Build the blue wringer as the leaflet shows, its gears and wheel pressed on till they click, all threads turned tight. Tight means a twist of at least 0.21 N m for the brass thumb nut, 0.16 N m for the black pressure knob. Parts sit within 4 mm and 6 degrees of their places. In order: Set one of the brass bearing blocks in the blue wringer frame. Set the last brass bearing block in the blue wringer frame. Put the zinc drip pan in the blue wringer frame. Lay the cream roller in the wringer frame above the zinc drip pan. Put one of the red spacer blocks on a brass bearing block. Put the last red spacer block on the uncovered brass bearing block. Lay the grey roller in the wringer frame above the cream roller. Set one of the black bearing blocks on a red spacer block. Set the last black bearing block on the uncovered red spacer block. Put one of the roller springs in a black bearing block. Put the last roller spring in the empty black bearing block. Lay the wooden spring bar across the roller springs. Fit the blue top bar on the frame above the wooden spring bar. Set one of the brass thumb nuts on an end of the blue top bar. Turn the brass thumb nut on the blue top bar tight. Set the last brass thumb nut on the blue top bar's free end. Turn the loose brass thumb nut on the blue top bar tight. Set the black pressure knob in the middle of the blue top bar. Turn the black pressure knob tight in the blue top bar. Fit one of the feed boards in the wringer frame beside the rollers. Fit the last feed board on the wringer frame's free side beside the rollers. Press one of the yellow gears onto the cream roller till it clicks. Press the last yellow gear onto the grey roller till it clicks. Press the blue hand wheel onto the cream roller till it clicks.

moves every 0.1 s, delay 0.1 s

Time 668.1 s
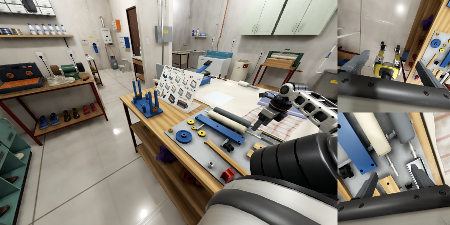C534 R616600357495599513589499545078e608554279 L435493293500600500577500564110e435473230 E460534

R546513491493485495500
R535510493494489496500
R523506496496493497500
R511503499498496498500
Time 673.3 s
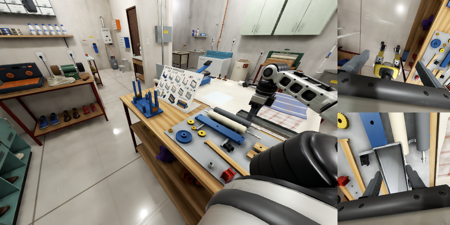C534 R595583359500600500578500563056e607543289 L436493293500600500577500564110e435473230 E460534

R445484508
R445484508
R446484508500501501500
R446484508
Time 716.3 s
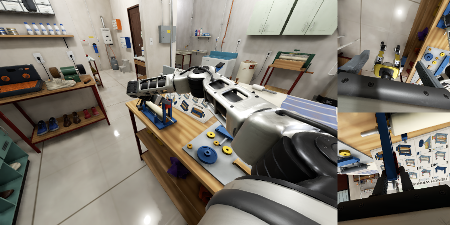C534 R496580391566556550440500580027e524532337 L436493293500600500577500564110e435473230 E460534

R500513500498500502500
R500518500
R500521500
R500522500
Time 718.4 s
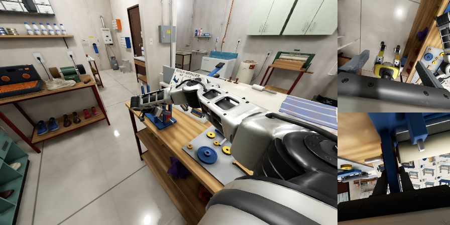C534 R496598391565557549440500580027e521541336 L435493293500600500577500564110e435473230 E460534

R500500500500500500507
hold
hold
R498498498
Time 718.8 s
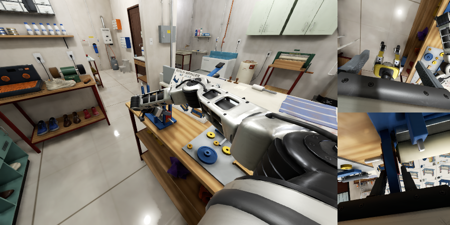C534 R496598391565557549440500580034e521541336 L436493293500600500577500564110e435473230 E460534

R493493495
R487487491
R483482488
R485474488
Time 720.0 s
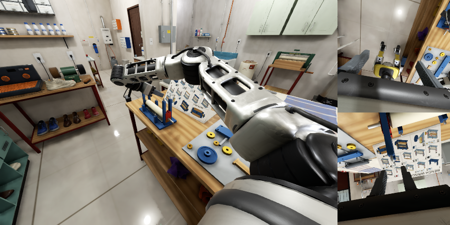C534 R486563384565558549440499580034e517518333 L435493293500600500577500564110e435473230 E460534

R499493500
hold
hold
hold
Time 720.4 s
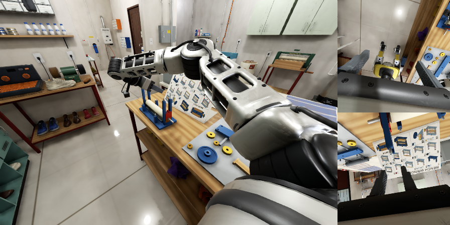C534 R486558383565558549440499580034e517514332 L435493293500600500577500564110e435473230 E460534

B498500500
B492500500
B483500500
B474500500
B466500500
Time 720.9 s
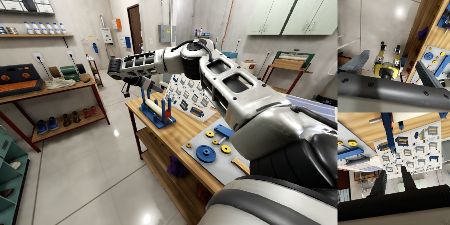C534 R486559383565558549440500580034e517515332 L435493293500600500577500564110e436473230 E460534

B459500500
B452500500
B445500501
B439500501
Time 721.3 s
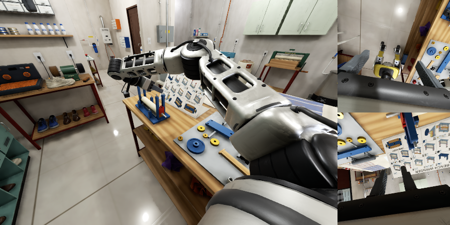C534 R486559383565558549440500580034e517515332 L436493293500600500577500564110e435473230 E460534

B435500500
B432500500
B430500500
B429500501
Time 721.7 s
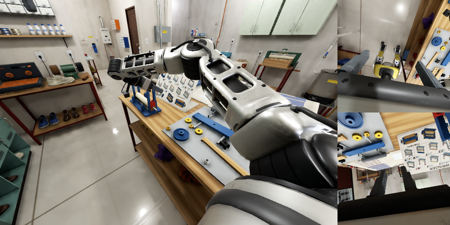C534 R486558383565558549440499580034e517515332 L436493293500600500577500564110e435473230 E460534

B428500500
B429500500
B431500500
B435500501
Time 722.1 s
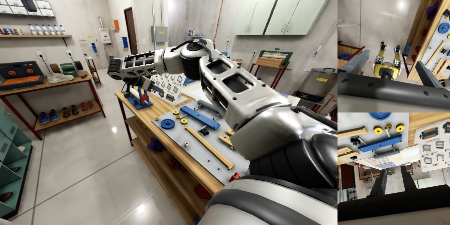C534 R486558383565558549440499580034e517515332 L436493293500600500577500564110e435473230 E460534

B439500501
B444500500
B449500500
B456500500
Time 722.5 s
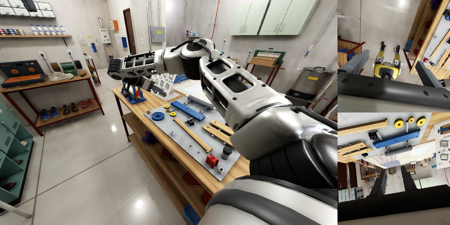C534 R486558383565558550440499580034e517515332 L435493293500600500577500564110e435473230 E460534

B464500500
B472500500
B481500500
B489500500
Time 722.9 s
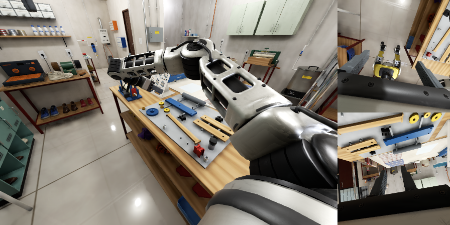C534 R485558383565558550440499580034e517515332 L435493293500600500577500564110e435473230 E460534

hold
hold
hold
hold
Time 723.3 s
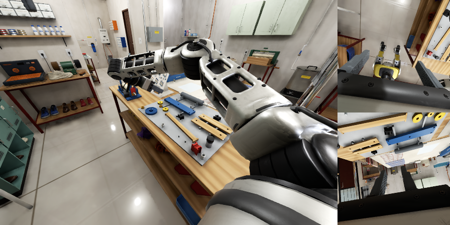C534 R486558383565558549440499580034e517515332 L435493293500600500577500564110e435473230 E460534

hold
hold
hold
R503503498499497501515
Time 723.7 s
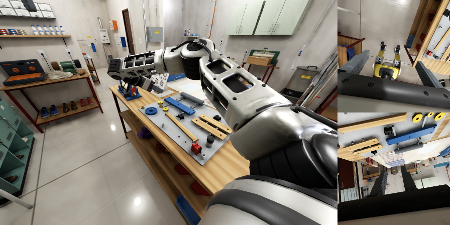C534 R486558383565558549440499580034e517515332 L435493293500600500577500564110e435473230 E460534

R506506495497494502500
R510510491495491504500
R513513488493488505500
R515515486492486506500
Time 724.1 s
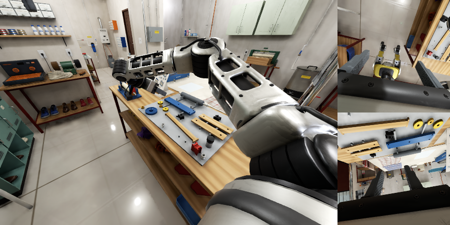C534 R488562381557563553432501573049e524514334 L436493293500600500577500564110e435473230 E460534

R515516485492485507500
R515517484492484507500
R515516484491484506500
R516516484491484505500
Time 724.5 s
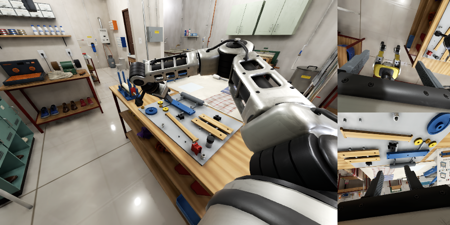C534 R495568374538574556417501555049e542515335 L435493293500600500577500564110e435473230 E460534

R516516484491484505500
R516516483490484504500
R516516483490485503500
R516517483490485503500
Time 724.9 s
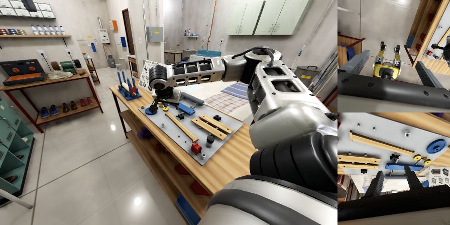C534 R502575367520583552406501534049e560519333 L435493293500600500577500564110e435473230 E460534

R516517482489484502500
R516516482489484502500
R516515482490484502500
R517515482490485501500
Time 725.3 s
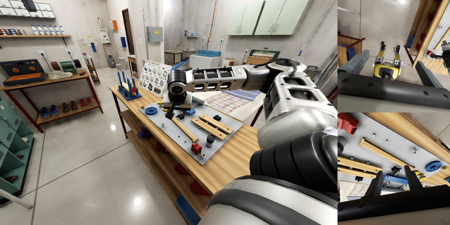C534 R508582359506591542401501511049e575526327 L435493293500600500577500564110e435473230 E460534

R518516482489485500500
R518516482489484499500
R518516481490484499500
R518515481490484498500
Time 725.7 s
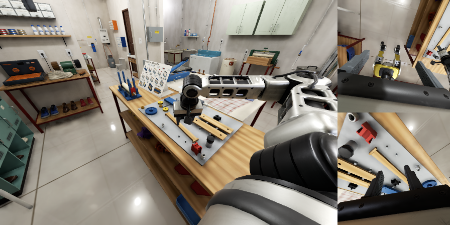C534 R516589351498596528401501487049e586532320 L435493293500600500577500564110e435473230 E460534

R518515481490484497500
R519515482490484496500
R519515482490485496500
R518513483490485497500
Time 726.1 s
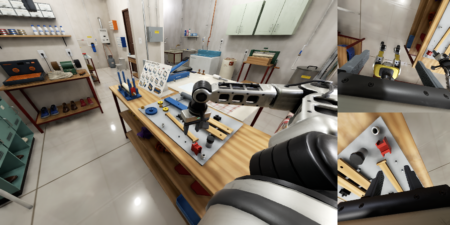C534 R524595344497599513407502464049e593536313 L435493293500600500577500564110e435473230 E460534

R517512484491486497500
R513509488493490498500
R508507492496493498500e504505494
R504503496498496499500
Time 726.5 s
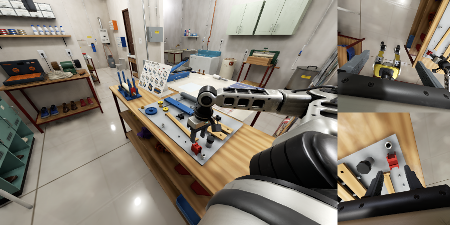C534 R530600337499600501414500448049e597538309 L435493293500600500577500564110e435473230 E460534

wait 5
R500500501
hold
hold
hold
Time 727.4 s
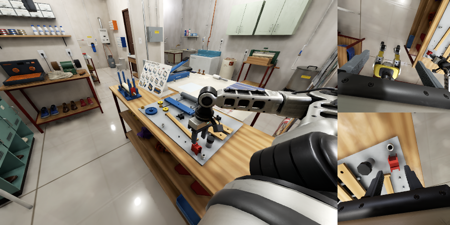C534 R531600337500600500416500446049e597540309 L435493293500600500577500564110e435473230 E460534

R499508500
R499516500
R499520500500501500500
R500520500
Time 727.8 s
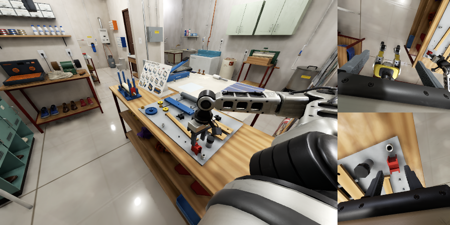C534 R531604337500600500416500446049e597539309 L435493293500600500577500564110e435473230 E460534

R500517500
R500515500
R500512500
R500509500
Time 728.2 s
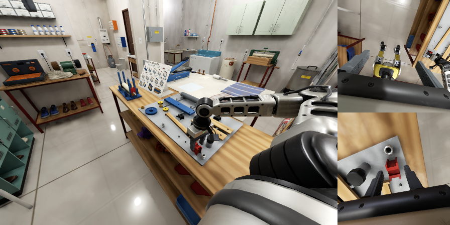C534 R530612337500600500415500447049e595538311 L435493293500600500577500564110e435473230 E460534

R500505500
R500502500
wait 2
R500500500500500500497
hold
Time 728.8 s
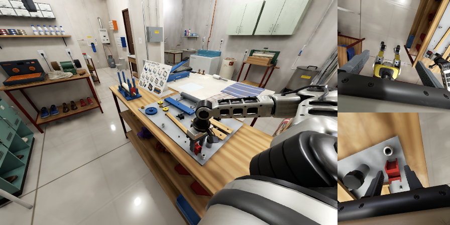C534 R530614337500600500415500447049e595538311 L435493293500600500577500564110e435473230 E460534

hold
R500500500500500500497
hold
R500500500500500500497
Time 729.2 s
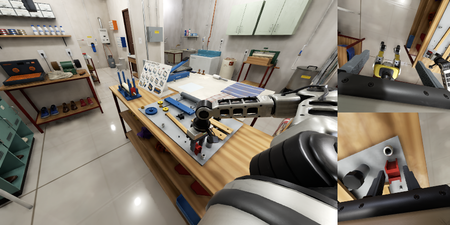C534 R530614337500600500415500447043e595538311 L435493293500600500577500564110e435473230 E460534

hold
R500500500500500500497
hold
R500500500500500500497
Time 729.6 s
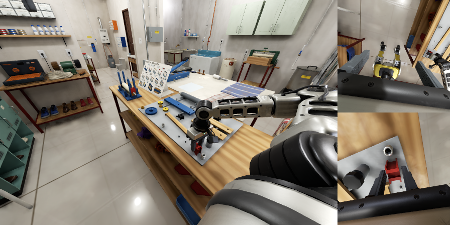C534 R530614337500600500415500447037e595538311 L435493293500600500577500564110e435473230 E460534

hold
R500500500500500500497
hold
R500500500500500500497
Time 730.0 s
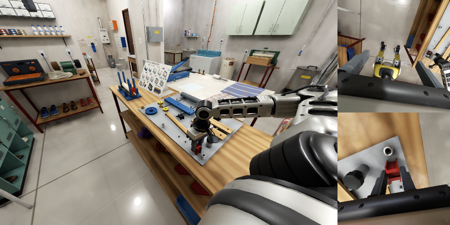C534 R530614337500600500415500447031e595538311 L435493293500600500577500564110e435473230 E460534

hold
R500500500500500500497
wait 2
R500495500
R500488500
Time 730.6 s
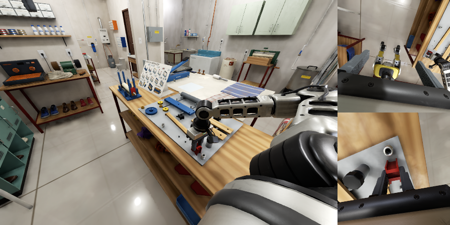C534 R530614337500600500415500447027e595538311 L435493293500600500577500564110e435473230 E460534

R500477500
R500466500
R499457501500502500500
R496453505500505500500
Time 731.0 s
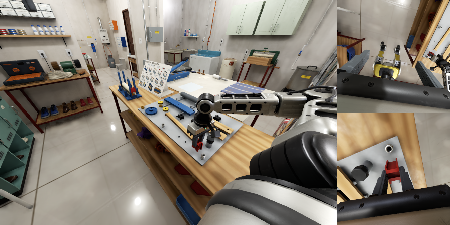C534 R530604337500600500415500447027e596539309 L435493293500600500577500564110e435473230 E460534

R493459511500509500500
R491471517500514500500
R489481520499518500500
R488484521499519500500
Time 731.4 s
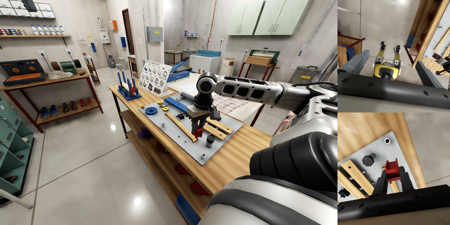C534 R528588341500600501409500459027e594537312 L435493293500600500577500564110e435473230 E460534

R487484522500519500500
R488484522501519499500
R488484521500519500500
R488484521500519500500
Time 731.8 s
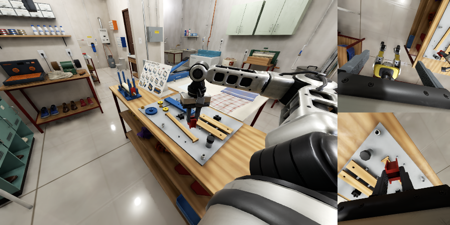C534 R523581351500600500401500486027e587532319 L436493293500600500577500564110e435473230 E460534

R488484521500519500500
R488484522501518500500
R488484522501518500500
R488485521500519500500
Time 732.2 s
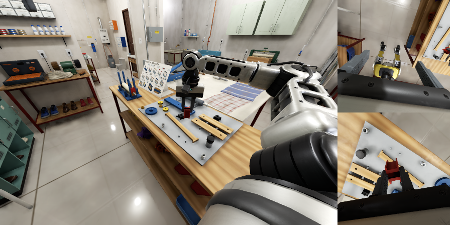C534 R518574360500600500401500514027e580528324 L436493293500600500577500564110e435473230 E460534

R488484521500519500500
R488484521500519500500e479485509
R488484521500518500500e479486508
R489484521501518500500
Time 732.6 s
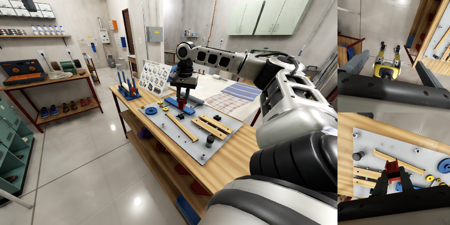C534 R513567369500600500409500541027e572523329 L435493293500600500577500564110e435473230 E460534

R489485521501519500500
R488484521500519500500
R488484521500518500500
R489485519500517500500
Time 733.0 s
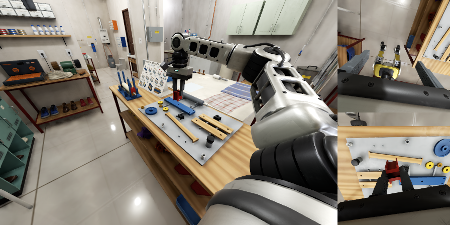C534 R508560378500600500423500564027e562518332 L435493293500600500577500564110e435473230 E460534

R491488516500514500500
R493491512501510500500
R496495507501506500500
hold
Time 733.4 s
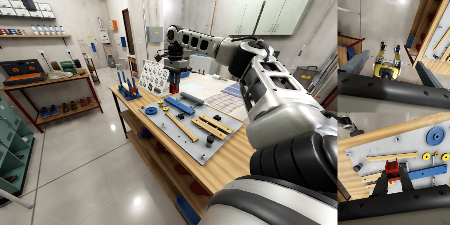C534 R504555385500600500438500579027e553515334 L436493293500600500577500564110e435473230 E460534

hold
hold
B502500500
B506500500
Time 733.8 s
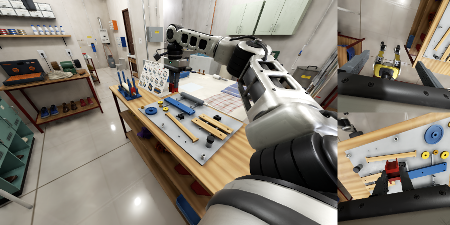C534 R503554385500600500440500580027e552515334 L436493293500600500577500564110e435473230 E460534

B511500500
B517500500
B523500500
B529500500
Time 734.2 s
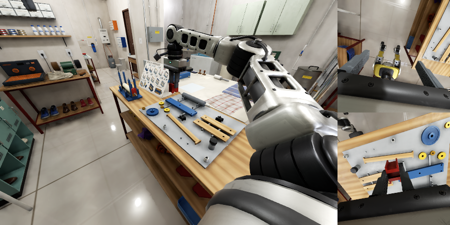C534 R503554385499600500440499580027e553515333 L436493293500600500577500564110e436473229 E460534

B535500500
B540500500
B545500500
B550500500
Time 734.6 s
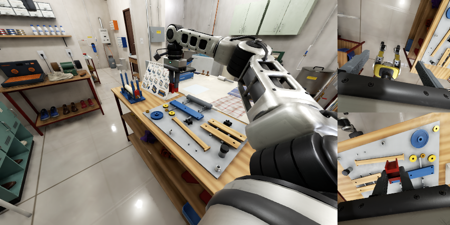C534 R503554385499600500440499580027e553515332 L435493293500600500577500564110e437473228 E460534

B554500500
B558500500
B562500500
B565500500
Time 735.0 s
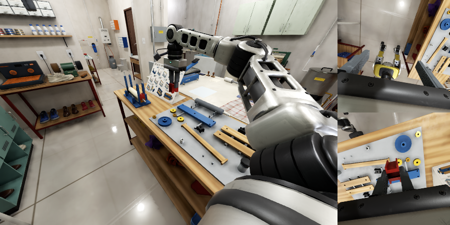C534 R503554385499600500440499580027e554515331 L435493293500600500577500564110e437473228 E460534

B568500500
B570500500
B572500500
B574500500
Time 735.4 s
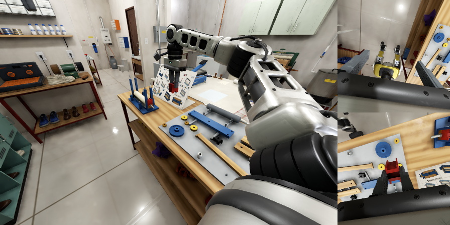C534 R503554385500600500440499580027e554515331 L435493293500600500577500564110e438473227 E460534

B575500500
B575500500
B575500500
B575500500
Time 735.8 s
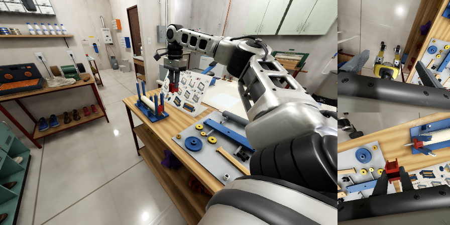C534 R503554385500600500440500580027e555515331 L435493293500600500577500564110e438473227 E460534

B574500500
B572500500
B570500500
B568500500
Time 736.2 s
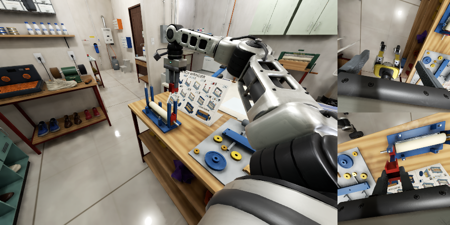C534 R503554385500600500440500580027e554515331 L435493293500600500577500564110e438473227 E460534

B565500500
B562500500
B558500500
B554500500
